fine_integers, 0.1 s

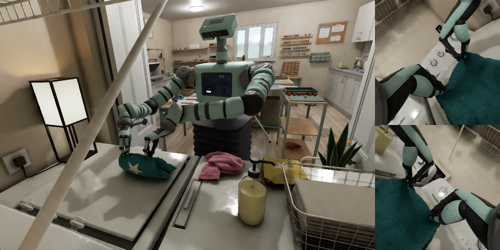R 638 -112 124, 28 24 -93, 72 58 37, 0, tips 13 33 105, 17 45 106, 4 46 105. L 605 -17 124, 36 -5 -93, -92 11 -37, 0, tips 10 -37 104, 18 -39 105, 3 -49 105. Base. Camera 1011 471 470, -75 -56 -35, -58 82 -6
63793,-11210,12427,12698,26558,5213,0,1296,3295,10498,1718,4477,10624,365,4601,10491,60471,-1675,12398,-19083,21405,-4085,0,951,-3699,10442,1849,-3904,10451,317,-4891,10537,0,0,0

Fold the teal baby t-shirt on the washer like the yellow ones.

65749,-10468,11537,12709,26538,5160,0,1538,5658,9393,1614,2576,9776,344,3953,10118,62418,-1031,11425,-19067,21396,-4102,0,1513,-5866,9397,1518,-2473,9721,378,-4059,10138,-1,1,-2
